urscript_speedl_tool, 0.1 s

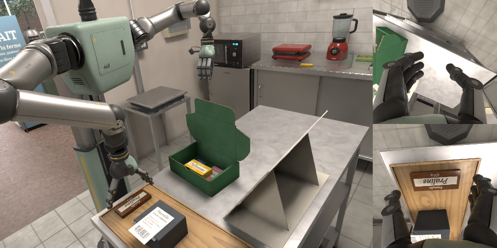R -266 584 690, 1 100 0, 68 0 73, 126, tips 0 -82 141, 23 81 142, 0 81 142, -23 81 143. L 70 340 1217, -8 99 -15, 41 17 89, 46, tips 0 33 145, 23 -31 146, 0 -31 147, -23 -31 146. Base. Camera 1516, -5 44 90, 99 11 0

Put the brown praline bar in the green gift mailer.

speedl(in_tool([0.000, -0.004, 0.103, 0.00, 0.00, 0.00]), a=5) # right
rq_move(0) # right
set_thumb([0.000, 0.000, 0.000]) # right
set_index([0.000, 0.000, 0.000]) # right
set_middle([0.000, 0.000, 0.000]) # right
set_ring([0.000, 0.000, 0.000]) # right
speedl(in_tool([0.000, 0.000, 0.000, 0.00, 0.00, 0.00]), a=5) # left
rq_move(162) # left
set_thumb([0.000, 0.000, 0.000]) # left
set_index([0.000, 0.000, 0.000]) # left
set_middle([0.000, 0.000, 0.000]) # left
set_ring([0.000, 0.000, 0.000]) # left
set_base([0.000, 0.000, 0.00])
